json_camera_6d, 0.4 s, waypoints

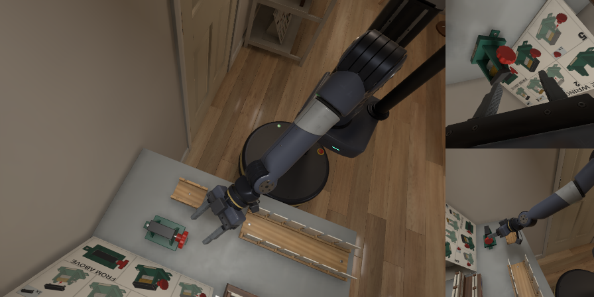R -59 220 662, -70 67 25, 48 70 -52, 66. Camera 859, 9 -41 -91
{"arm": {"position": [-0.059, 0.220, 0.662], "rotation": [0.522, 0.247, 0.816, 0.482, 0.704, -0.522], "gripper": 0.066}}

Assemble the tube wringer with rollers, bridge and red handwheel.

{"arm": {"position": [-0.057, 0.218, 0.657], "rotation": [0.625, 0.460, 0.631, 0.292, 0.612, -0.735], "gripper": 0.066}}
